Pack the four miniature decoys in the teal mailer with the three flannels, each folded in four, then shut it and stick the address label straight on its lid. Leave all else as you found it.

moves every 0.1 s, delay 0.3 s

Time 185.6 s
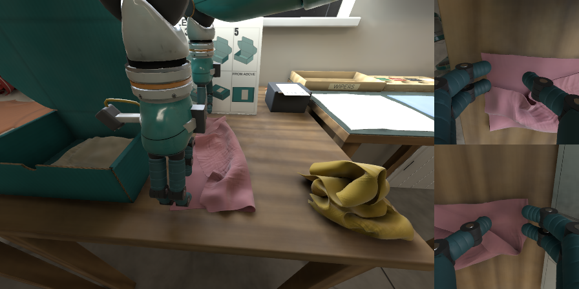C538 R491555354500600500508500600034t500474645i512525647m488525647e546485305 L487555288500600500508500600035t500527646i512475647m488474646e438440280 E488538

R500507499 L500508502
R500506499 L500506501
R500504500 L500504500
hold
Rt500503500i500497500m500498500 L500502500t500497500i500503500m500503500
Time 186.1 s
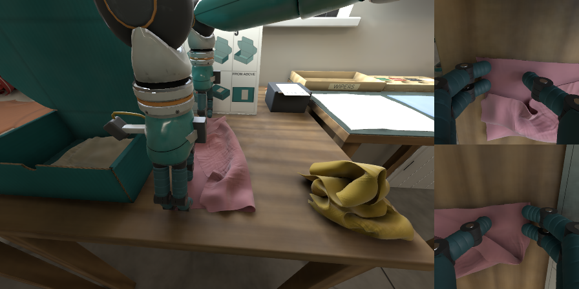C538 R491560354500600500508500600034t500474645i512525647m488525647e545487304 L487559289500600500508500600035t500527646i512475647m488474646e439444281 E488538

R500502499t500507498i500495499m500495499 L500502501t500492498i500506499m500505499
R500502497t500515495i500489497m500488497 L500502502t500483494i500512496m500511497
R500502496t500522491i500483494m500482494 L500502503t500477491i500517494m500517495
Ri500485495 L500501503t500481492i500515495m500515495
R500500497t500513496i500488497m500488497 L500500503t500488496i500511497m500512497
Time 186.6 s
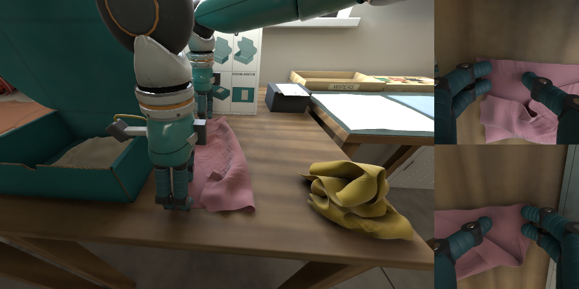C538 R491560354500600501508499600030t500476645i512523646m488523646e545487304 L487560289500600500508500600031t500525645i512477646m488476646e439444281 E488538

R500500497i500492499m500492499 L500499503t500493499i500508499m500508499
R500500497t500506499 L500500503i500507499
R500500497t500508498i500492498m500491498 L500500503t500492498i500508498m500507498
R500501497t500509497i500491497m500491497 L501500503t500491496i500510497m500509497
R500501497t500509496i500490496m500490496 L501500503t500491496
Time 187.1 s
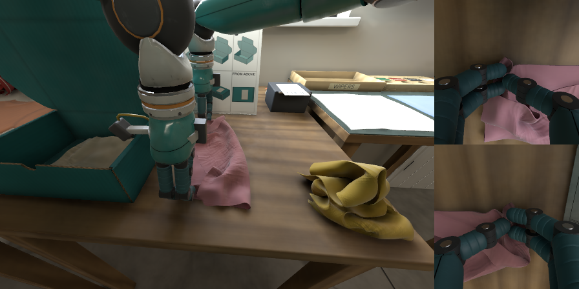C538 R491561352500600500508500600000t500495639i512508642m488508643e546488304 L487560291500600500508500600000t500504639i512492642m488492642e438445282 E488538

R500500497t500510495m500489495 L500501503t500490495i500511496m500510496
R500500497t500510496i500489496m500493497 L500501503
Li500511496m500510496
Rm500494498 Lt500489495
Rt500510495i500488495m500492497
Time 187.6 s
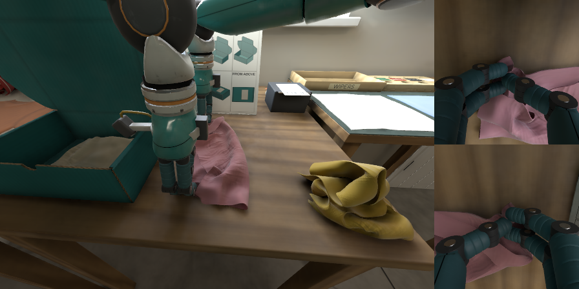C538 R491561351500600500508500600000t500497640i512507643m488502642e548488305 L487560292500600500508500600000t500503640i512493644m488493643e438445282 E488538

Rt500511494i500487495 Li500511495m500510496
Rm500491496 Lt500488494i500512495m500511495
hold
Rt500512494i500487494
Lm500512495
hold
Rm500491496 Li500512494
Ri500486494
Rt500512493 Lt500487493i500513494
hold
R500499500m500490495 L499500500
R500493500 L500494500
R501485500t500513493 L501486499
R502476500 L502476499
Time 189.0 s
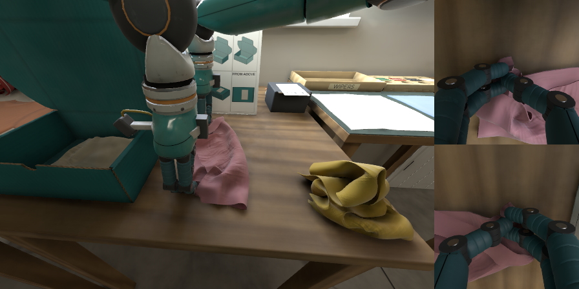C538 R491561350500600500508500600000t500498641i512506645m488502644e548488305 L487560293500600500508500600000t500503641i512494645m488494644e438446282 E488538

R503471500e508482505 L502469499
R503467500 L502467498
R504467499i500486494 L502468498
R504468499 L503469497
R504467499 L503467498m500512495
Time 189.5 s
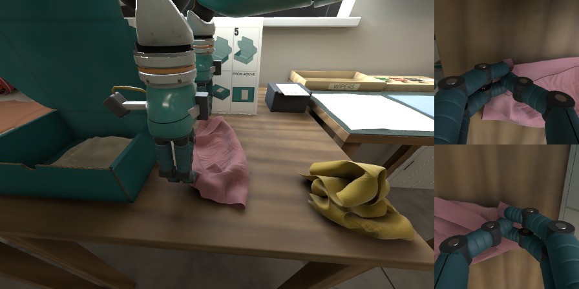C538 R491551350500600500508500600000t500498642i512506645m488502644e551483306 L488550292500600500508500600000t500503642i512494645m488494644e436439280 E488538

R503467499i500486493 L502468498
R502468498 L502468498
R502468500 L501468498t500488494i500513494e496480489
R502467500 L501467499
R501467499e500480501 L501467499m500509495
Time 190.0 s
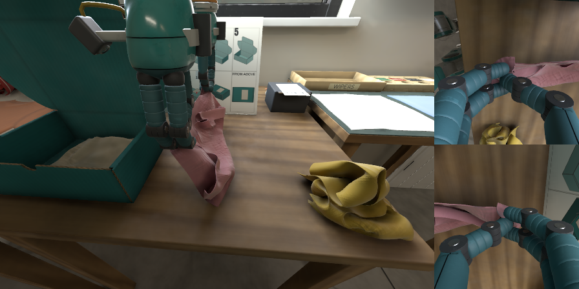C538 R493533350500600500508500600000t500498642i512505645m488501644e555475308 L489533291500600500508500600000t500501641i512495645m488498643e432428275 E488538

R500467499 L500467499t500488493i500514493m500510495
R500468499 L500467499
R500469500 L500468500
R500469500 L500470500
R500474499 L500474499t500488493
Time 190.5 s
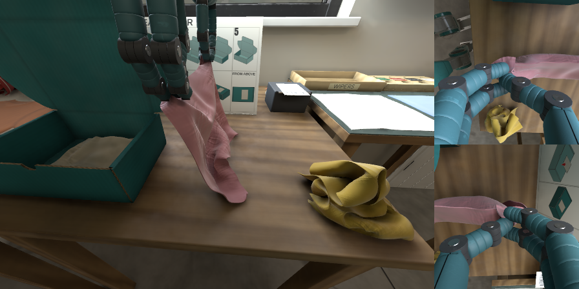C538 R491514350500600501508499600000t500498642i512505645m488501644e553464309 L486514291500600500508500600000t500500641i512494645m488497644e425417270 E488538

R500480500 L500480499
R500487500 L500487500
R500494500 L500493501
R500498500
hold
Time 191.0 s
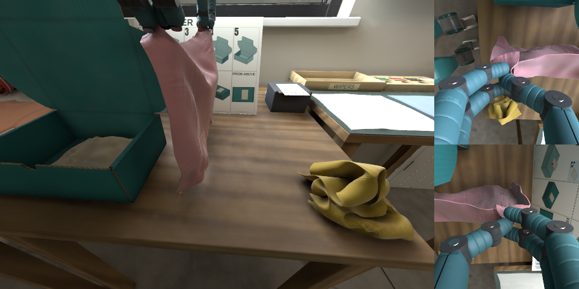C538 R494501349500600500508500600000t500498642i512505645m488501644e555458308 L489500290500600500508500600000t500500641i512495645m488497644e425413263 E488538

hold
hold
hold
hold
hold
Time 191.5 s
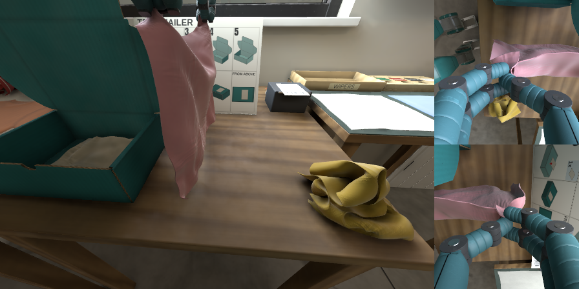C538 R494499349500600500508500600000t500498642i512505645m488501644e555457308 L489498290500600500508500600000t500500641i512495645m488497644e425412263 E488538

hold
hold
hold
hold
hold
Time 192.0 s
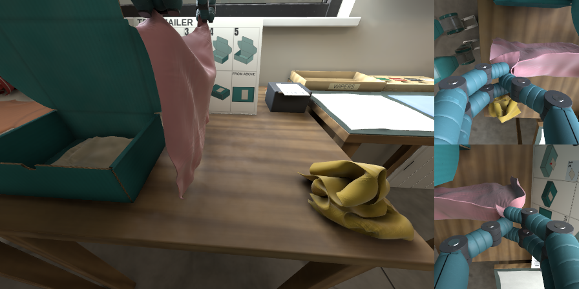C538 R494499349500600500508500600000t500498642i512505645m488501644e555457308 L489498290500600500508500600000t500500641i512495645m488497644e425412263 E488538

hold
hold
hold
hold
hold
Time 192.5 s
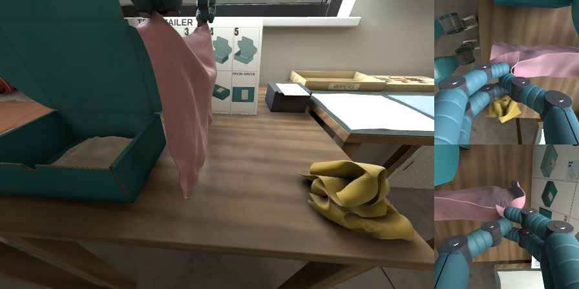C538 R494499349500600500508500600000t500498642i512505645m488501644e555457308 L489498290500600500508500600000t500500641i512495645m488497644e425412263 E488538

hold
hold
hold
hold
hold
